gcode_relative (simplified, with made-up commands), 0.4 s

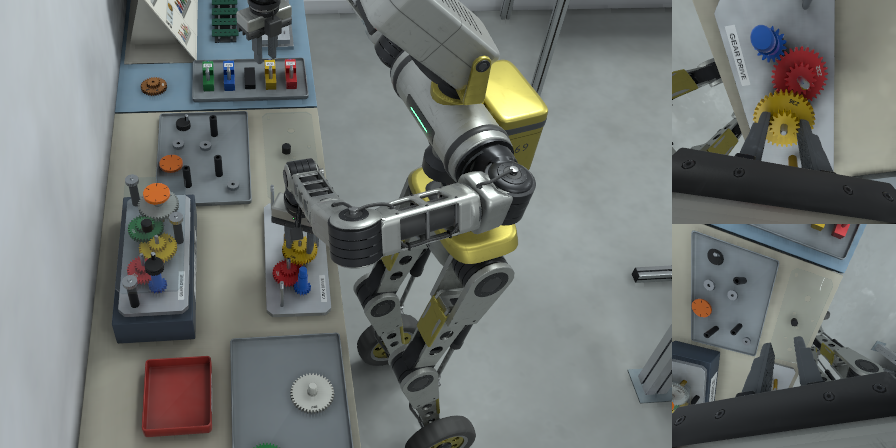R 295 -394 1121, 0 0 -100, -97 -26 0, 26. L 344 -13 916, 0 0 -100, 78 -62 0, 34. Base. Camera 726 1016 2261, -27 -60 -76, -93 36 5

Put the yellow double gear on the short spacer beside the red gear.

T2 G91 G1 X0.0 Y0.0 Z-8.0 A0.0 B0.0 C0.0 S0.3
